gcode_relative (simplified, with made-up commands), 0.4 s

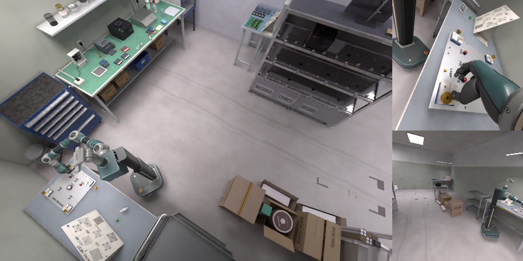R 526 -293 914, 0 0 -100, -27 96 0, 38, tips 12 24 124, 24 76 125, 6 77 125, -10 41 66, -22 40 59. Base. Camera -443 621 2585, -21 -36 -91, -87 49 1

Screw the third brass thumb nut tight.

G91 G1 X13.6 Y-3.4 Z2.4 A0.0 B0.0 C0.0 S48.9
M100 (thumb) 2.4 -4.0 0.6
M100 (base) 0.1 -0.1 0.0
